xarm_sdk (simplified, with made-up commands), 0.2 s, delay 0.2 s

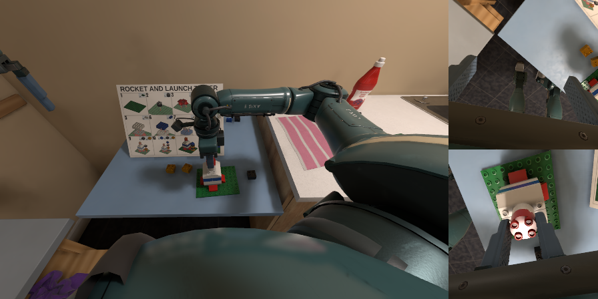R 399 -161 929, 0 0 -100, 90 -43 0, 30. L 559 208 1140, 0 1 -100, 0 -100 -1, 110. Base. Head -30 46. Camera 99 -40 1309, 60 -35 -72, -50 -87 0
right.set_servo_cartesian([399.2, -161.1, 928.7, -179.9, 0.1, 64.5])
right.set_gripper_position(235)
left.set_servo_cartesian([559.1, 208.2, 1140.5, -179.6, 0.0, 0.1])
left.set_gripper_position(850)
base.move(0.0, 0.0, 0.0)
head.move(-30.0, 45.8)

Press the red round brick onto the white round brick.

right.set_servo_cartesian([399.0, -161.0, 928.0, -179.9, 0.1, 64.5])
right.set_gripper_position(335)
left.set_servo_cartesian([559.4, 208.1, 1140.3, -179.6, 0.0, 0.1])
base.move(0.2, -0.1, 0.0)
